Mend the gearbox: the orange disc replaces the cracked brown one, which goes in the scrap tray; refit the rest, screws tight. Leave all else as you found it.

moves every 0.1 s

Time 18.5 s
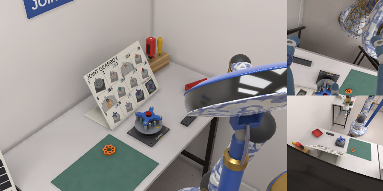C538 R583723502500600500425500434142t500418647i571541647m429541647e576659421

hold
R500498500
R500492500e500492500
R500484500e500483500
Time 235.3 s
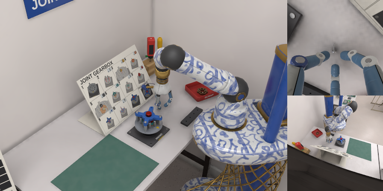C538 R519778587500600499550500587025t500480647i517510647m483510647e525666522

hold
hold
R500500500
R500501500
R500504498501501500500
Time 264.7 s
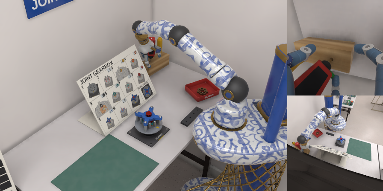C538 R507757667526593527408532476086t500450647i543525647m455528647e537678586

R507500501m501498500
R504500501m502496500
hold
Rm501499500
R500500500
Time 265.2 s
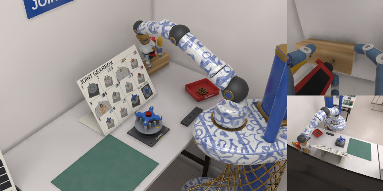C538 R508757667526593527409533476085t500450647i543525647m456525647e537677586

R495499496
R492498490
R498495477
R508491464
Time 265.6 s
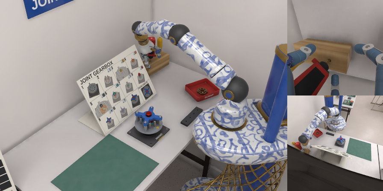C538 R507756663526593527408532476084t500450647i543525647m457525647e537674583

R515484456499501501500
R516477457499502503500t500503500i498499500m502499500
R512463470497505507500t500505500i496498500m504498500
R507450485494509512500m504498500
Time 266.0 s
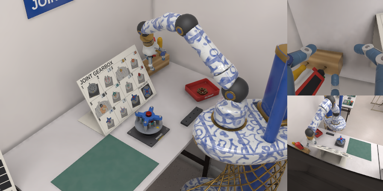C538 R512747647521594526406527479081t500452647i542524647m458524647e543656571

R504443495492510514500t500505500i496498500m504498500
R503444499493510515500t500505500i496498500m504497500
R502452508493510516500i496497500m504498500
R502464521493510516500t500503499i496498499m504498499
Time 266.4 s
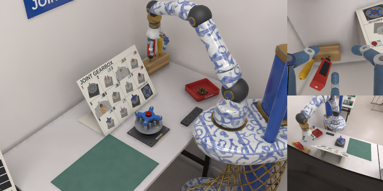C538 R513727645506598517401508489071t500457647i538522647m462522647e555647570

R502483539493510516500t500501500i498499500m502499500
R502498551493510516500
R503506556494509516500
R503508554495509515500
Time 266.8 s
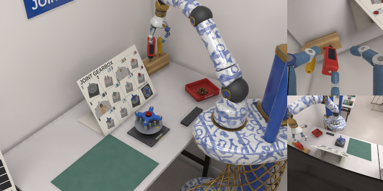C538 R513721664483598506402483505067t500459647i536521647m465520647e559657586

R503507543496507512500
R502505530497505509500
R501502517
hold
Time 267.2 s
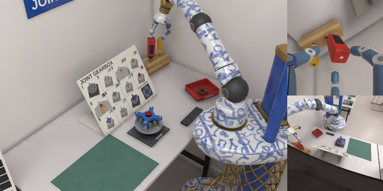C538 R514724677472596503405472514067t500459647i536521647m465520647e561670599

hold
R500500500
R500501500501500501500
R501508501501499503500
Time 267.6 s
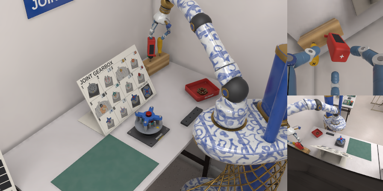C538 R514724677471596504405471514067t500459647i536521647m465520647e562669599

R502515501502498504500
R498524502
R492530501
R487536501
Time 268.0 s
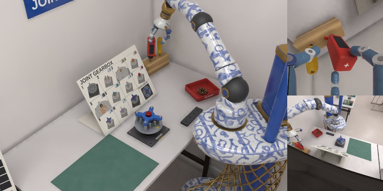C538 R513733678468594505406467511067t500459647i536521647m465520647e562669599

R487537502
R489534501
R491527501
R494519501
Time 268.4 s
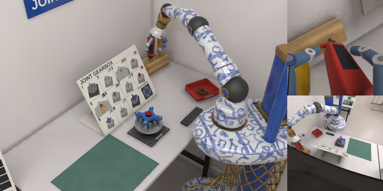C538 R508747678468595505406467511067t500459647i536521647m465520647e559675601

R496512500
R498505500
hold
R500500500
Rt500506500i495497500m504498500
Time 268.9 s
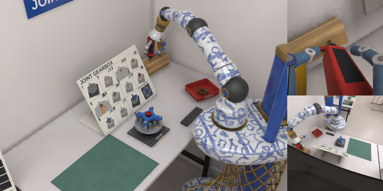C538 R507750678468594505406467511067t500459647i536521647m465520647e558677602

hold
Rt500506500m504497500
Rt500506500i495497500m504497500
Rt500506500i499500500m504497500
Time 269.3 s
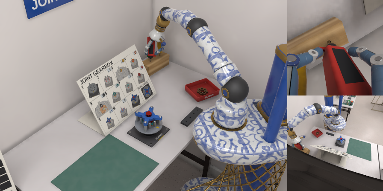C538 R507750678468594505406467511056t500466647i532518647m469518647e558677602

Rt500506500m504498500
Rt500501499m504498500
Rm504498500
Rm504498500
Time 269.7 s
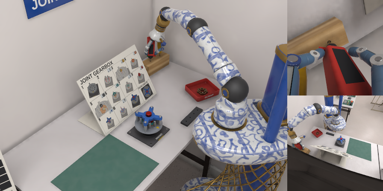C538 R507750678468594505406467511050t500468646i532519647m474515647e558677602

Rm504498500
Rm504498500
Rt500499500m504498500
Rm504498500
Rm504498500
Rt500505499i492495498m507496497
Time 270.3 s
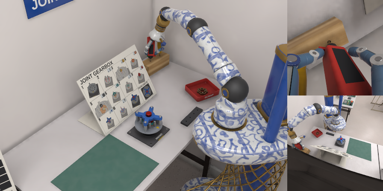C538 R507750679468594505406467511047t500467646i532519647m479512647e558677602

Rt500518494i475486490m522487488
Rt500530486i462478478m534481474
Rt500532483i459476473m537479470
Rm536480471
